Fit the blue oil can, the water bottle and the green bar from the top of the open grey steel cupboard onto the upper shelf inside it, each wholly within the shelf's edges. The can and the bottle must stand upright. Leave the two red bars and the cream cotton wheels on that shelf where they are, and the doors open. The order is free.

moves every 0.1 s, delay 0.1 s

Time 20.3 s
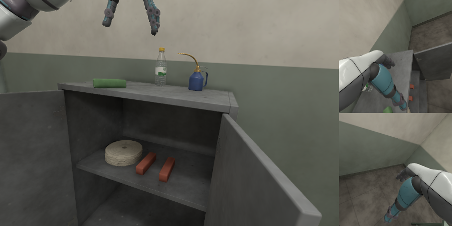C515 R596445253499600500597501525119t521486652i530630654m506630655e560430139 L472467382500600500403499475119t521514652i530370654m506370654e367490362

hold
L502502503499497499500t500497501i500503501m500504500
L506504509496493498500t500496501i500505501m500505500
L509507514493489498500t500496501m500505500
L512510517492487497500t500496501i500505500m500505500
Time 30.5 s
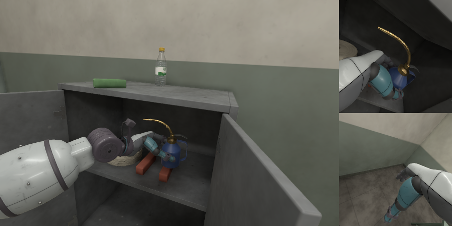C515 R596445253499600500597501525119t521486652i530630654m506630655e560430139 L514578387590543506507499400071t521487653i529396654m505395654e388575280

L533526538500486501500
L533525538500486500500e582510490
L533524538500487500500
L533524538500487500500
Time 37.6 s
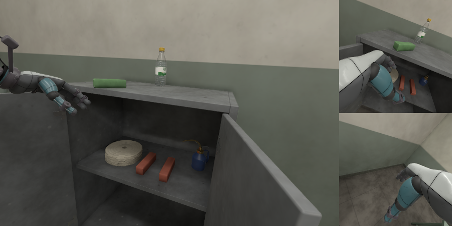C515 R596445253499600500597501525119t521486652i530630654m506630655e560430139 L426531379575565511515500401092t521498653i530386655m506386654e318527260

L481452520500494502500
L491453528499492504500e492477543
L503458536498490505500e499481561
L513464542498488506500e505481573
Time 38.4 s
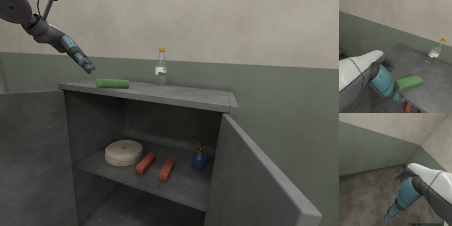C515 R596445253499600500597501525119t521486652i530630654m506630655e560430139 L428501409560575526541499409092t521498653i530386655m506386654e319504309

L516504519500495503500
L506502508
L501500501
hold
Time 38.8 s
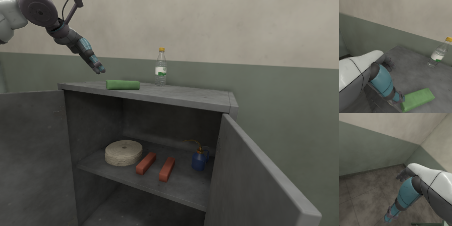C515 R596445253499600500597501525119t521486652i530630654m506630655e560430139 L433502414557577528545500411092t521498653i530386655m506386654e323503317

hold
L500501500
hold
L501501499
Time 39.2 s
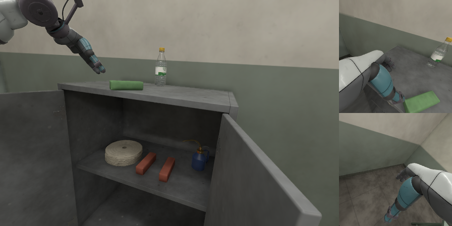C515 R596445253499600500597501525119t521486652i530630654m506630655e560430139 L433502414557577529545500411092t521498653i530386655m506386654e323503317

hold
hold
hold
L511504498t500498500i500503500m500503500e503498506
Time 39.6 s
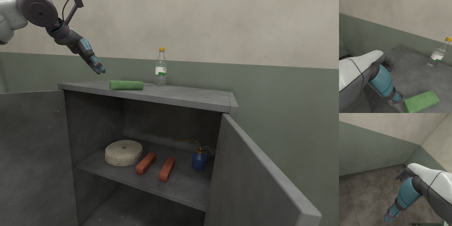C515 R596445253499600500597501525119t521486652i530630654m506630655e560430139 L433502414557577529545500411092t521498653i530386655m506386654e323503317

L524509496t500494500i500506500m500506500e508498514
L537514494500499500500t500491500i500509500m500509500e515499523
L543517494t500490500i500505500m500505500e520500528
L544517494500499500500t500496500i500505500m500505500e522498530
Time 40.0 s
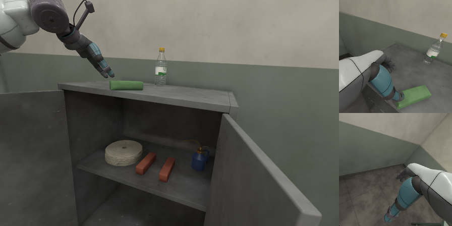C515 R596445253499600500597501525119t521486652i530630654m506630655e560430139 L444506412557577529546500411077t522491653i530393655m506393654e326502322

L540516493500499500500t500497500i500505500m500505500e523496529
L533515494t497499500i500502500m500501500e520496524
L524512496500499501500t498490500i500507500m500504500e515497518
L514511499t497482498i500512499m500507499e508498510
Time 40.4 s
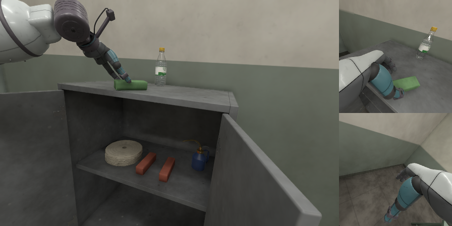C515 R596444252499600500597500525119t521486652i530630654m506630655e560430139 L459511409557576530547499412068t526485653i530397655m506397654e335501334

Lt497483498m500506499
Lt497508500i500495500m500498500
Lt498516501
hold
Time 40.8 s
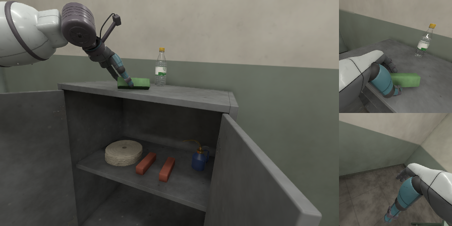C515 R596445253499600500597501525119t521486652i530630654m506630655e560430139 L462513409556577530547500412056t522478653i530403654m506401654e337501336

Lt500504500
L500500501
L500499501t501499500
hold
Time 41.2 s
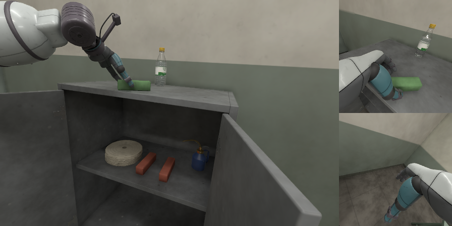C515 R596445253499600500597501525119t521486652i530630654m506630655e560430139 L461513409556577530547500412067t521486653i530399654m506399654e337501336

hold
hold
hold
L509500501500504500500
L517500503500509500500
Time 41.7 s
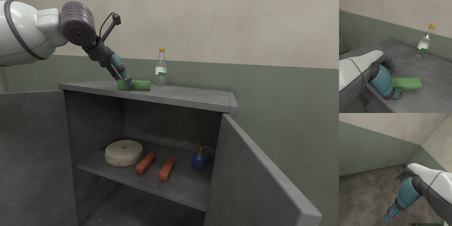C515 R596445253499600500597501525119t521486652i530630654m506630655e560430139 L461513409556577530547500412067t521486653i530399654m506399654e337501336

L519501503500510500500
L516501503500509499500e502496504
L509500501
L503500500
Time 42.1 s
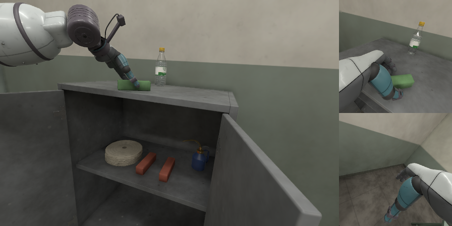C515 R596445253499600500597501525119t521486652i530630654m506630655e560430139 L469513410560577523536500407067t521486653i530399654m506399654e339500339

hold
hold
Lt500498500i500502500m500501500
Lt500494500i500505500m500505500
Lt500491500i500509500m500508500
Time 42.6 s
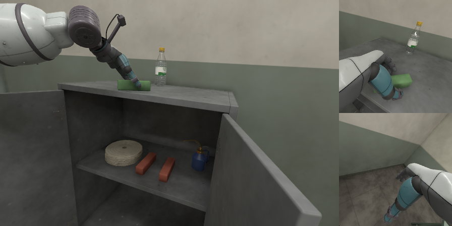C515 R596445253499600500597501525119t521486652i530630654m506630655e560430139 L470513410561576522535500406063t522484653i530401654m506400654e339499339

Lt500489500i500510500m500510500
Lt500490500i500511500m500511500
Lt500491500i500511500m500511500
Lt500495500i500511500m500511500
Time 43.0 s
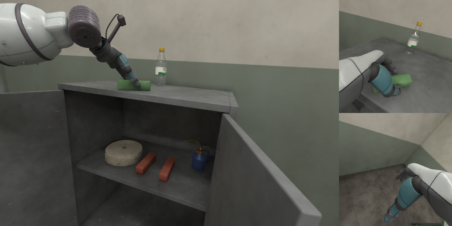C515 R596445253499600500597501525119t521486652i530630654m506630655e560430139 L470513410561576522535500406041t522473653i530412654m506412654e339499339

Lt500500499i500499500m500498500
Lt501491498i500502499m500498499
Lt502479494i500510496m500502497
Lt502472492i500516495m501508497
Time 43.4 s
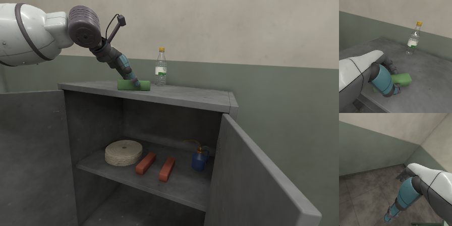C515 R596445253499600500597501525119t521486652i530630654m506630655e560430139 L470513410561576522535500406032t522469652i530417654m506415654e339499339

hold
Lt503473492i499520494m500511498
hold
Li499521494m500511497
